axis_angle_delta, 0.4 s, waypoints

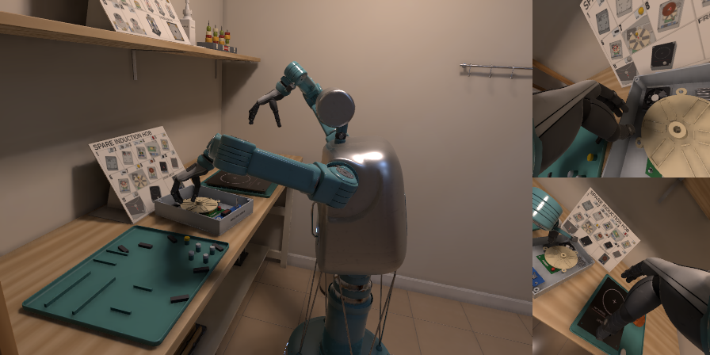R 424 -121 330, 0 0 -100, 100 0 0, 96, tips 15 -12 123, 21 106 124, 4 106 125. L 608 183 85, 3 0 -100, -82 -58 -3, 26, tips 15 -27 124, 24 -67 125, 6 -69 125. Base. Camera 82 1102 529, 24 -92 -32, -96 -27 6

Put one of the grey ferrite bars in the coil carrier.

right position: 0.0 0.0 0.0
left position: 1.1 9.9 0.2; rotation: 0.02 0.01 1.00 26.4; gripper: 2.5; thumb: 0.0 0.0 0.0; index: 0.0 0.0 0.0; middle: 0.0 0.1 0.0
base: 0.0 0.0 0.0
